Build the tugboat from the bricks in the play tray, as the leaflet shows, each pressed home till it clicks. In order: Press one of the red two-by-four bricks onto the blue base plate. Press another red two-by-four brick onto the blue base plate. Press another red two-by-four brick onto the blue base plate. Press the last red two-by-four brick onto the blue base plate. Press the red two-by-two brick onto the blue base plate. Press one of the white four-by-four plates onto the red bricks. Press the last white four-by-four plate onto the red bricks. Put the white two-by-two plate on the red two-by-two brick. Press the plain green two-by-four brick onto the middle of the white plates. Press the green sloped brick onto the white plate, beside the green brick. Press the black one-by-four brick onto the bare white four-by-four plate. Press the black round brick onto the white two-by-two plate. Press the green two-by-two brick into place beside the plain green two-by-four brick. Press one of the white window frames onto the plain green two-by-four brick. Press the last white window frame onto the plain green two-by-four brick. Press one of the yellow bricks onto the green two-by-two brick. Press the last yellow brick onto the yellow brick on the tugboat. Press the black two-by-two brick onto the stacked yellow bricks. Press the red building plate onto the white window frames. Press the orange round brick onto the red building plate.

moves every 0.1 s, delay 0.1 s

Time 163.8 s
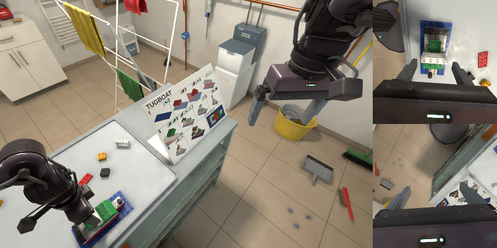C548 R552573316501600500400501497110e601495257 L426648291500600501427499569078e371564244

L501498545500490500500e510501538
L501499550500490500500e512501539
L501499550500489500500e515501539
L502500549500489500500e517497539
L502499548500489500500e519492539
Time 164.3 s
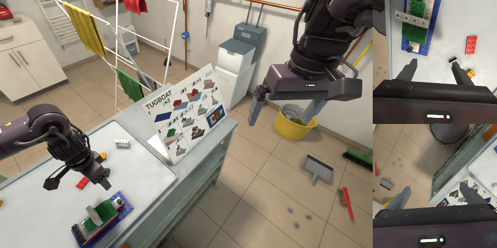C548 R552573316501600500400501497110e601495256 L426647316500600499415501553078e377565262

L501499549501489500500e521488538
L501499550501489501500e525484539
L501499550500489501500e529482538
L501502550500489500500e534484538
L501505549501489500500e538486537
